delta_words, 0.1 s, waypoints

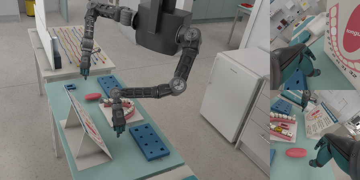R -253 909 1500, 0 100 0, -8 0 -100, 28, tips 15 17 125, 15 77 125, 7 43 74, -10 40 66. L -13 984 1041, 0 100 0, -36 0 93, 24, tips 15 -20 124, 15 -74 126, 6 -44 74, -10 -40 66. Base. Camera 1082, 5 55 83, 100 -9 0

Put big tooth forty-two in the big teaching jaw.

R right 2 down 1t500500500i500500501m500500500r500500500 L right 8 up 4 away 53 cw 25 close 1t500500501i500500500m500500500r500500501
